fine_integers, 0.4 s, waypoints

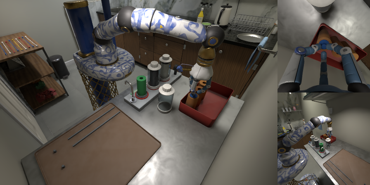R 669 71 147, 0 1 -100, -2 100 1, 17, tips 0 -17 147, 14 8 147, -14 8 147. Base. Camera 818 -453 582, -53 52 -67, 73 69 -4
66928,7089,14673,292,-31400,-117,1667,0,-1657,14679,1425,804,14686,-1389,809,14676,0,0,0

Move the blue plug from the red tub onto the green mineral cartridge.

66873,7109,13072,292,-31409,-118,1708,0,-1604,14658,1386,840,14704,-1414,836,14690,13,8,1
